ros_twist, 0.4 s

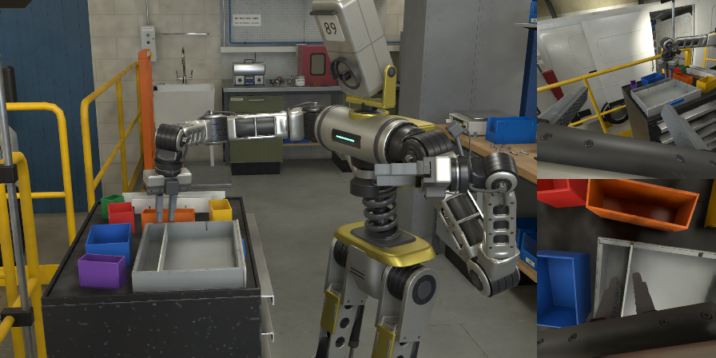R 533 -183 85, 5 -16 -99, -100 7 -6, 20. L 301 361 286, 75 -66 -7, -63 -66 -41, 110. Base. Camera 1042 1211 586, -48 -83 -27, -86 50 0

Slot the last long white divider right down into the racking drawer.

right_twist: {linear: {x: -0.112, y: -0.233, z: 0.014}, angular: {x: -0.23, y: -0.08, z: 0.93}}
right_gripper: {position: 0.020}
left_twist: {linear: {x: 0.000, y: 0.000, z: 0.000}, angular: {x: 0.00, y: 0.00, z: 0.00}}
left_gripper: {position: 0.110}
cmd_vel: {linear: {x: 0.000, y: 0.000}, angular: {z: 0.000}}
